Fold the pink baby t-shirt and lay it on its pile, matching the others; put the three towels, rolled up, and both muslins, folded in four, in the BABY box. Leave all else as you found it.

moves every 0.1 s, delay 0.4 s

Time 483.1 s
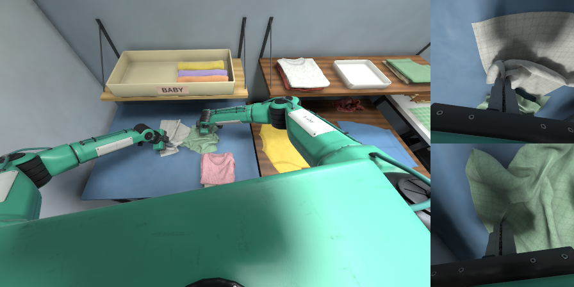C560 R477694393477591536499536407002e564598339 L435691356534592519494482598002e366596281

hold
hold
L500500500
L506501505
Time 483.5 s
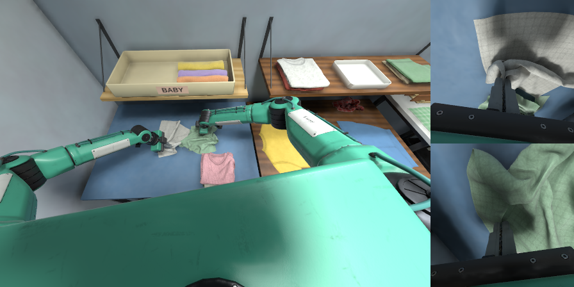C560 R476694392476591535499536407002e564598339 L433691354535592519494482598002e364595279

L510501508e512501515
L511501509
L507500505
hold
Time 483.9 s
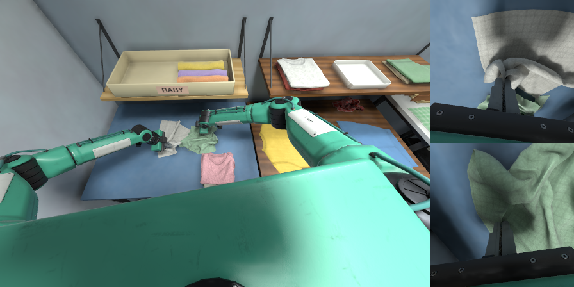C560 R477694392476591535499536407002e564598339 L434691355535592519494482598002e364595280

hold
hold
hold
R500504500500501497500 L503506502499500503500
